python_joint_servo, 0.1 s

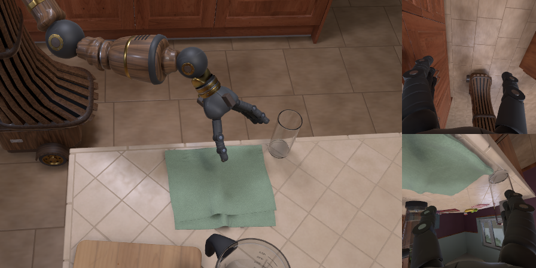R joints 35 42 61 13 -58 -57, 687 -726 998, 54 -51 -67, 72 69 6, 126, tips 0 -75 145, 23 74 147, 0 74 146, -23 74 147. L joints 51 0 60 0 -111 90, 698 235 975, 0 0 -100, 0 -100 0, 126, tips 0 76 145, 23 -74 147, 0 -74 147, -23 -74 147. Torso joints 800. Camera 452 -1380 2036, 11 54 -84, 99 -10 6
right.servo_j([0.606, 0.732, 1.062, 0.225, -1.008, -1.003])
right.gripper.move(0.126)
right.move_thumb(0.000, -0.075, 0.145)
right.move_index(0.023, 0.074, 0.147)
right.move_middle(0.000, 0.074, 0.146)
right.move_ring(-0.023, 0.074, 0.147)
left.servo_j([0.895, -0.001, 1.047, -0.001, -1.942, 1.572])
left.gripper.move(0.126)
left.move_thumb(0.000, 0.076, 0.145)
left.move_index(0.023, -0.074, 0.147)
left.move_middle(0.000, -0.074, 0.147)
left.move_ring(-0.023, -0.074, 0.147)
torso.move(0.800)

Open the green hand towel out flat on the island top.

right.servo_j([0.638, 0.792, 0.991, 0.321, -1.158, -1.007])
right.move_middle(0.000, 0.074, 0.147)
left.servo_j([0.894, 0.001, 1.047, 0.000, -1.941, 1.572])
